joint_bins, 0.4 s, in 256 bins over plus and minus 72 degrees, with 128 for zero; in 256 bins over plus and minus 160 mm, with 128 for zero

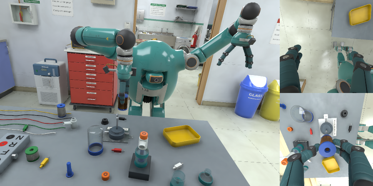R joints 129 64 -85 88 109 -93 -125, 551 -171 194, 1 0 -100, -100 4 -1, 30, tips 0 -23 144, 12 24 146, -12 24 146. L joints 34 134 15 100 -44 101 -62, 375 356 338, 0 0 -100, 0 -100 0, 126, tips 0 75 145, 12 -74 147, -12 -74 147. Torso joints 385. Base. Camera 1200 -143 500, -92 5 -39, 2 100 8

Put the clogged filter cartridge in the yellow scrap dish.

128 103 126 120 126 136 159 31 128 128 128 128 128 128 128 128 128 129 128 128 128 128 129 128 255 128 128 128 128 128 128 128 128 128 126 128 128 128
